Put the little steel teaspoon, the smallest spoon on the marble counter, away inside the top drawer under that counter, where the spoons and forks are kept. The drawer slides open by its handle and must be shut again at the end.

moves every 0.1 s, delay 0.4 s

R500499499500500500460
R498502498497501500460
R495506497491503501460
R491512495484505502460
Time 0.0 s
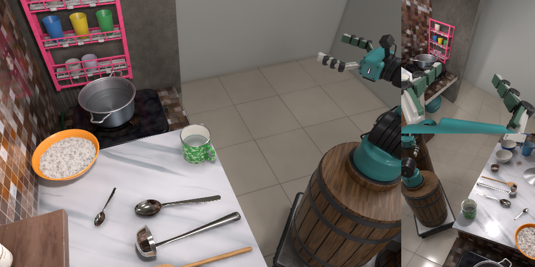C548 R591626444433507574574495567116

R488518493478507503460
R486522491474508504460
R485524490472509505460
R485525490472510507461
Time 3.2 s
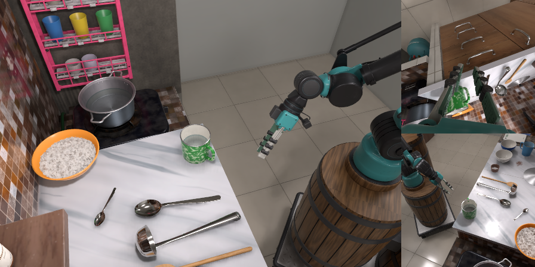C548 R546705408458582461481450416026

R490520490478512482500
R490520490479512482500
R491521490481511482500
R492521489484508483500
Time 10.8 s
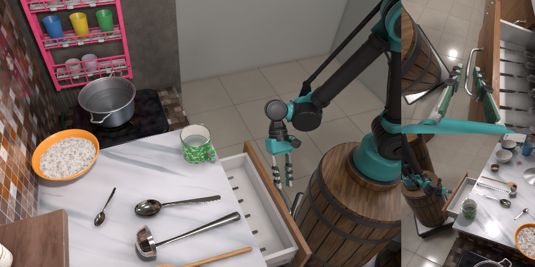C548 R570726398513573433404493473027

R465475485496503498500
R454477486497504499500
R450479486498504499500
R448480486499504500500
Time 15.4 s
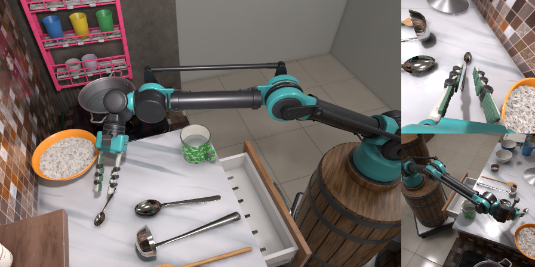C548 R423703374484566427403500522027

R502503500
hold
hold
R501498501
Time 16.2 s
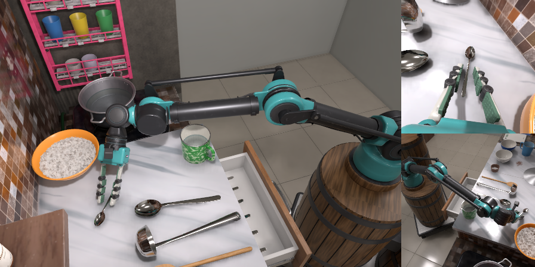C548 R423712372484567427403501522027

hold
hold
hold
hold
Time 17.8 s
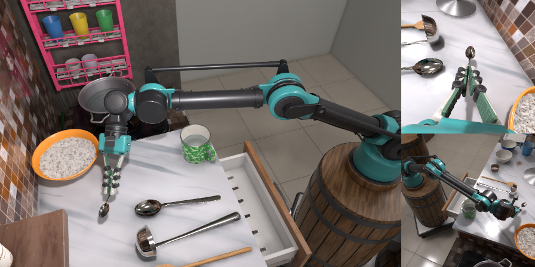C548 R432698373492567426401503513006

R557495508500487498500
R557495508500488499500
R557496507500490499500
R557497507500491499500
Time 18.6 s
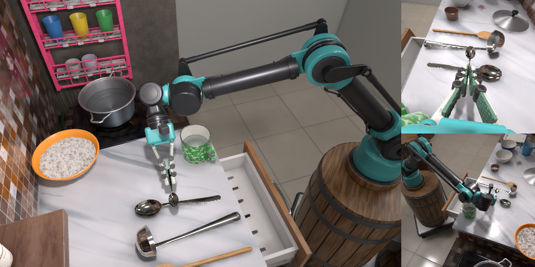C548 R481695379522566428403509478006

R556502505501496503500
R556504504501497504500
R555509504501499504500
R552515504501499504500
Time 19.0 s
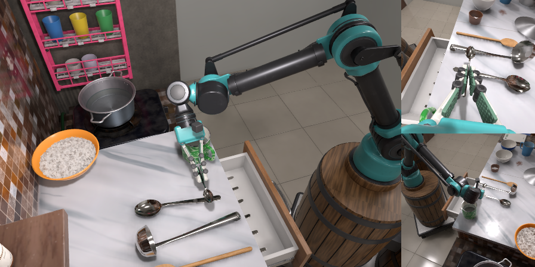C548 R505696381525567430405506471006

R544523504501499503500
R537530504501498501500
R528539504501497498500
R521546505502497497500
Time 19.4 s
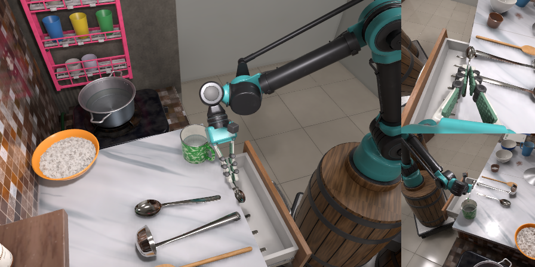C548 R527701382522569431405500469006

R514548505502497497500
R510545504502497497500
R506538502
R504531501501499499500
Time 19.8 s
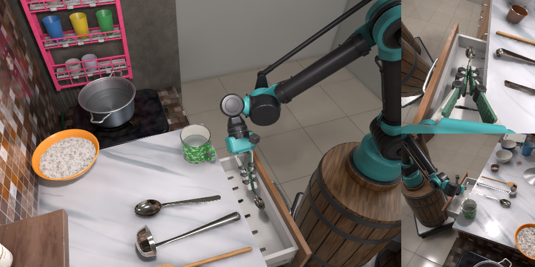C548 R537716383525569432406501467006

R503522501
R502515501
R501507500
hold
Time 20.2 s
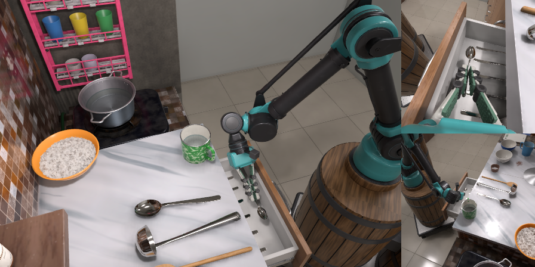C548 R540733384529569434407505464006

hold
hold
hold
hold
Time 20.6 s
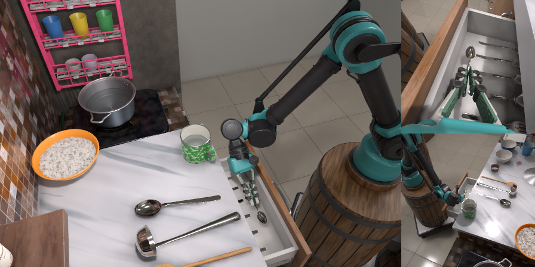C548 R541738384529570434407505464006

R500499500
hold
hold
R501499500
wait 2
R501502500
R501507500
R501511501
R501513501
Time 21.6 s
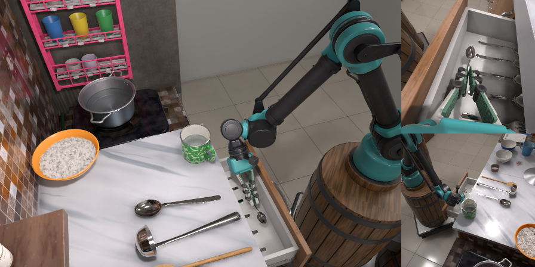C548 R540738384529570434407505464006

R502512500
R502510500
R501508500
R501505501500500499510
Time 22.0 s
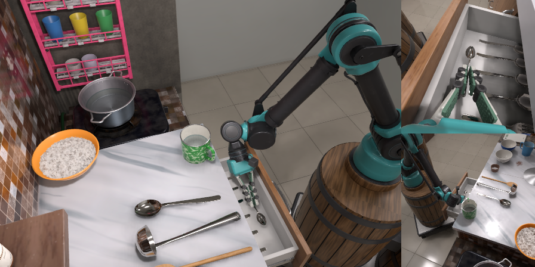C548 R541742385529569434407505464006

R501502500
hold
hold
hold
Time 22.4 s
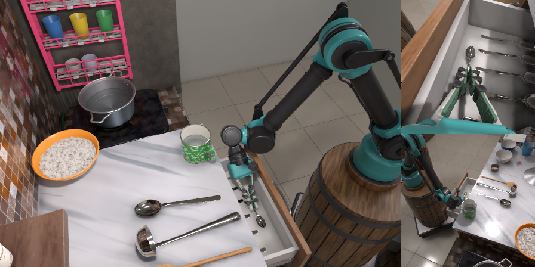C548 R541747385529569434407505464006

hold
hold
hold
R500489500
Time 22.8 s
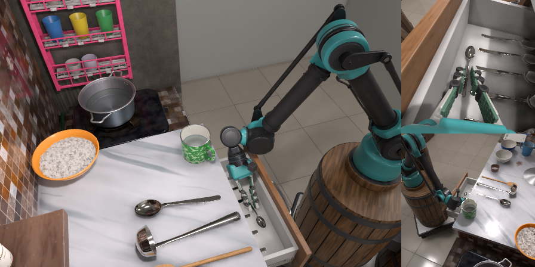C548 R541747385530569434407506464016

R499477500500501501500
R497464500500503504500
R496458500500505507500
R497461501501508510500
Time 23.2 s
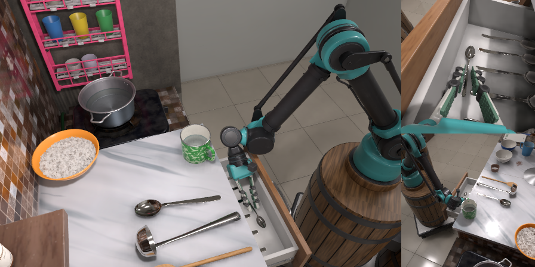C548 R541747385530569434407506464016

R499468503501510512500
R507470506501508511500
R516470510501505508510
R529473513
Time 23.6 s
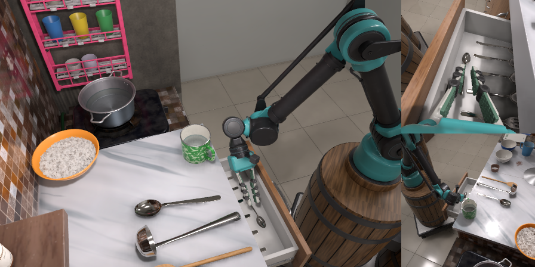C548 R539730385519572433404498471016

R539479515500499500500
R544490515500498498500
R545500515500497498500
R541509514
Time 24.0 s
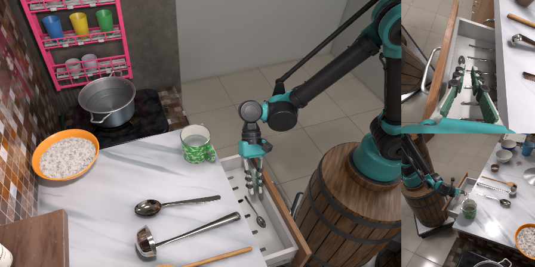C548 R543720388505575434403487478016

R534514514501498499500
R524516512502498499500
R513518510502497499500
R502522506
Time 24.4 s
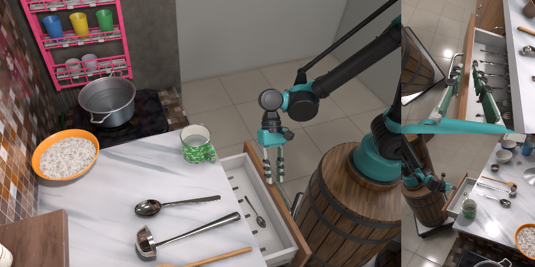C548 R561717394508574434404489476026

R494525501502498499500
R494527493
R498527487
R502523484501499500500
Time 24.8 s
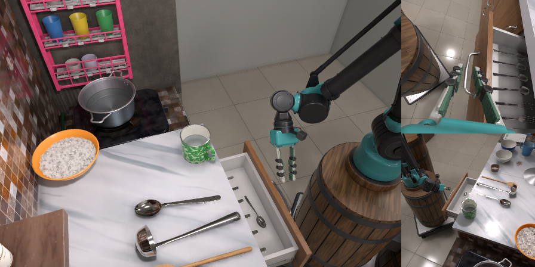C548 R570726399510575435404490473026

R503518486
R503513488
R502509491
R502504495
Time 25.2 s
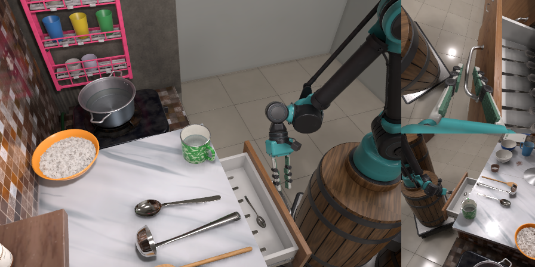C548 R568737394512576436405491471026

hold
hold
R501499500500500500474
hold
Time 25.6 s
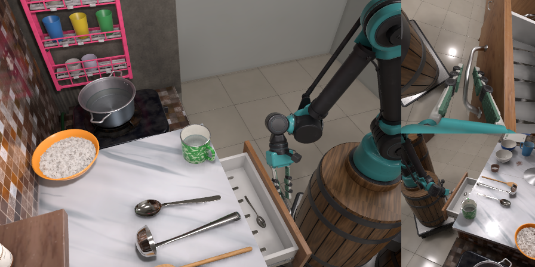C548 R569742390512577437405491471026

hold
hold
hold
hold
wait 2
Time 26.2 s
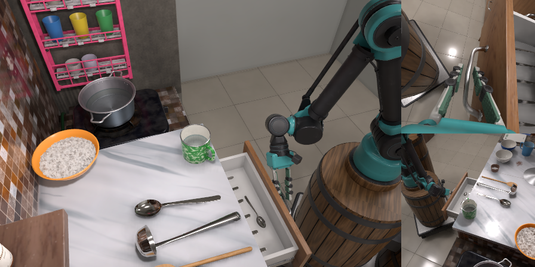C548 R569742390512577437405491471019

hold
hold
R496499499499497502500
R491499497499496504500
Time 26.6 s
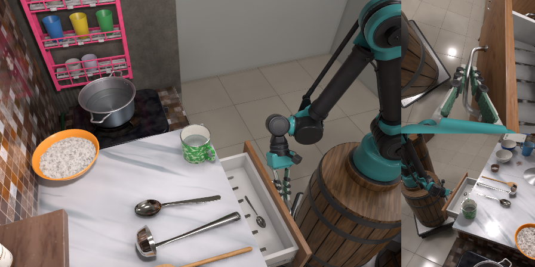C548 R569742390511576436404491472012

R484499495498496507500
R479499493497497510500
R471499491495497513500
R465499489495497515500
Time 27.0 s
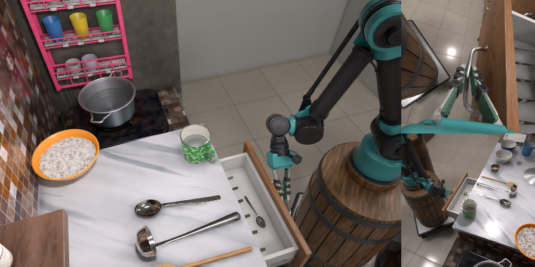C548 R568742390510576436405489472012

R460499487495497516500
R459500487495497516500
R460500487496497514500
R463499488497498513500
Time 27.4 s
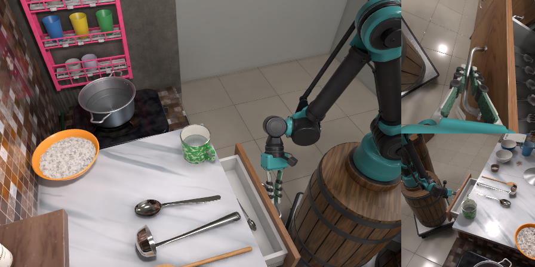C548 R554742386495573432409469473012

R467499490497498511500
R471499491498497509500
R476499492499497507500
R480499494499498506500
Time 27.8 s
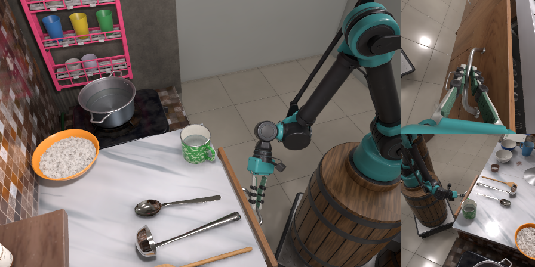C548 R540742381483568428416452475012

R484499495499498505500
R487499496499497504500
R491499497500497503500
R495499499
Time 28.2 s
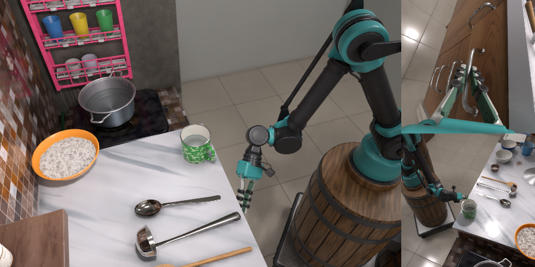C548 R528742378476563426421443477011

R497499499501497502500
hold
hold
R500499500500500500500
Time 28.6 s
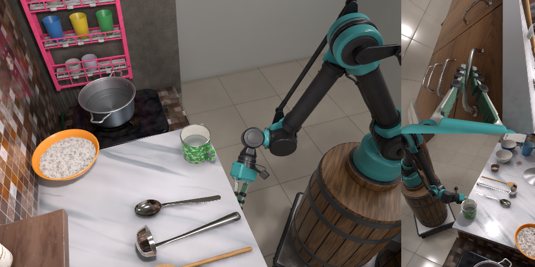C548 R525742377475561425423441477011

hold
hold
hold
R501499500500500500500
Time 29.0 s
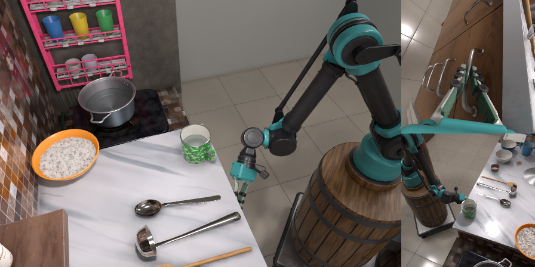C548 R525742377475561425423440478011

hold
hold
hold
R500499500501499500515
hold
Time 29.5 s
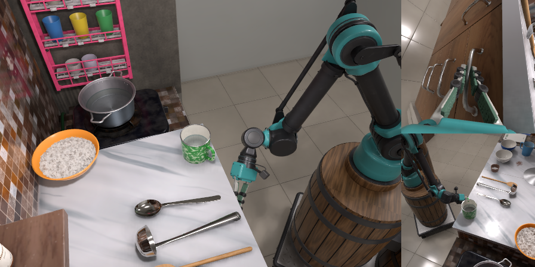C548 R525742377474560425422440479011

hold
hold
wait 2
R501498500
R502496503501498501500
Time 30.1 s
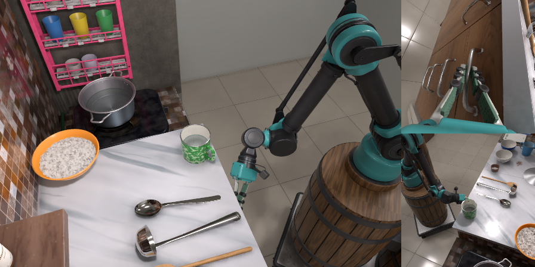C548 R524742377474561425423441478026

R503492508501497502500
R506487515
R509482521
R513479526
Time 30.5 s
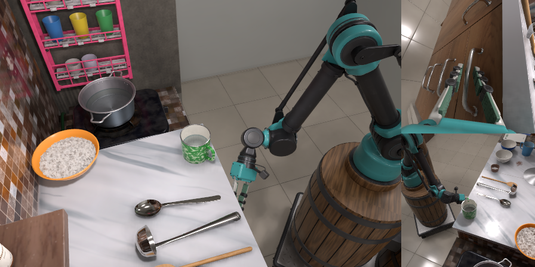C548 R525742377475561425423440477026

R515477528500500500540
R517477529500500500540
R518478528500500500540
R519481526500500500540
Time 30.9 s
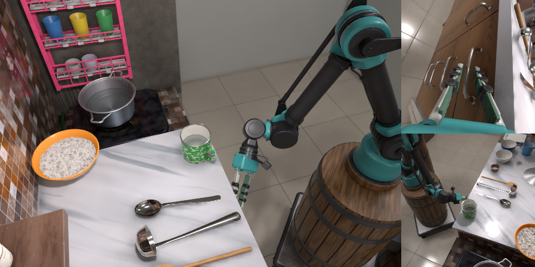C548 R529734387475561425424440475026

R518483523500500500540
R516486519500500501540
R514488515500500500540
R511491512500500500540
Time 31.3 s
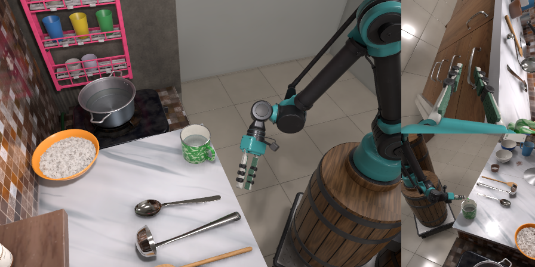C548 R536727397476561425424440475042

R508493509500500500538
R505495505
hold
R501499500
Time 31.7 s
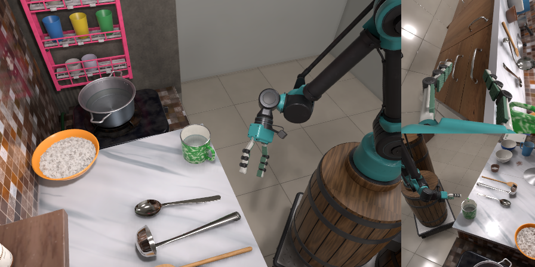C548 R542722405475561425424439476097

hold
hold
hold
hold
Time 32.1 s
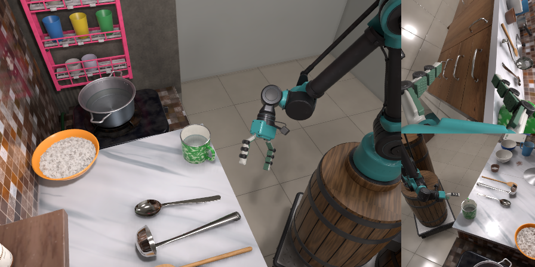C548 R543721406475561425424439476116

hold
hold
hold
hold
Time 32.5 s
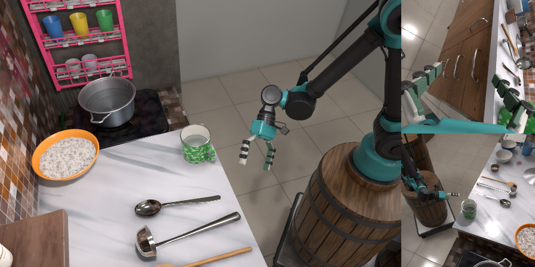C548 R543721406475561425424439476116

hold
hold
hold
hold
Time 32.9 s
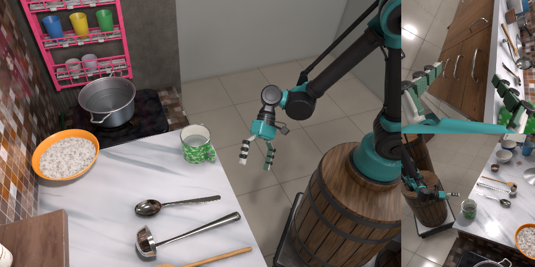C548 R543721406475561425424439476116

done
